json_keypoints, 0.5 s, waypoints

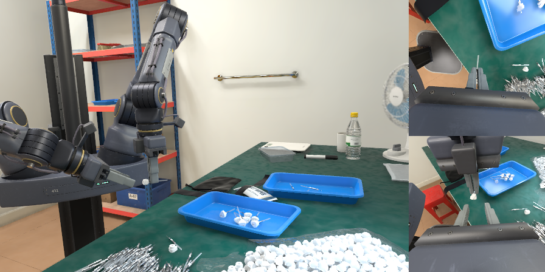R 394 96 873, -8 85 -52, 100 9 0, 36. L 381 171 863, 0 0 -100, 100 3 0, 3. Camera 1225 -54 1123, -90 41 -17, 42 91 -4
{"right": {"points": [403.7, -5.8, 935.1, 365.9, 93.9, 873.3, 422.0, 99.1, 873.1]}, "left": {"points": [380.9, 171.9, 983.0, 392.5, 171.8, 863.0, 369.6, 171.2, 863.0]}}

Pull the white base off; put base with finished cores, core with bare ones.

{"right": {"points": [403.0, 1.2, 931.5, 365.5, 101.9, 871.1, 421.6, 107.1, 871.2]}, "left": {"points": [387.5, 176.3, 988.3, 397.7, 177.1, 868.3, 377.8, 175.4, 868.3]}}
